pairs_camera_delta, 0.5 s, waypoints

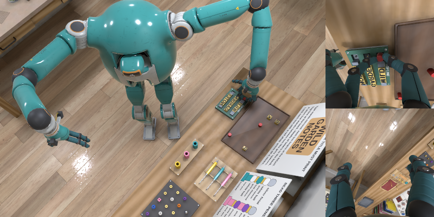R -373 139 1133, 12 45 89, 99 -5 -11, 126, tips 0 -75 146, 12 74 147, -12 74 147. L 426 -58 1463, 4 41 91, 61 71 -35, 55, tips 0 15 145, 12 -104 128, -12 -12 147. Base. Camera 1361, -12 -44 -89

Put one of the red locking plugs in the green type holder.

L: position x=+0 y=+0 z=+0 grip=+10 thumb thumb_x=+0 thumb_y=+6 thumb_z=-1 index index_x=+0 index_y=+0 index_z=+1 middle middle_x=+0 middle_y=-7 middle_z=-1 | base forward=+0 left=+0 turn_left=+0.0
